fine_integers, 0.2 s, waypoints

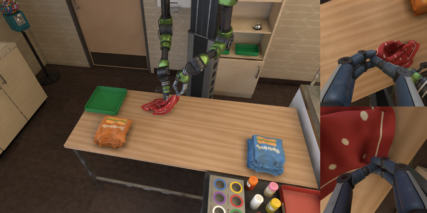R 369 4 15, -2 -3 -100, -59 -81 3, 0, tips 0 -1 139, 12 3 143, -12 2 143. L 438 166 230, 42 1 -91, 3 -100 0, 0, tips 0 1 139, 12 -4 145, -12 0 143. Base. Camera 1240 780 1190, -49 -48 -73, -65 76 -6
36892,399,1512,29574,-9575,-152,0,0,-57,13945,1151,254,14283,-1152,196,14293,43760,16554,23036,-30598,-382,-6744,0,0,116,13944,1151,-398,14465,-1151,-20,14265,0,0,0

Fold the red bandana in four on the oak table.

37041,281,2507,29731,-9412,-45,0,0,1663,12822,1151,-1204,13541,-1151,-1324,13462,43733,16608,23071,-30596,-381,-6740,0,0,-1657,12835,1152,1475,13391,-1151,1437,13441,-1,-8,-2
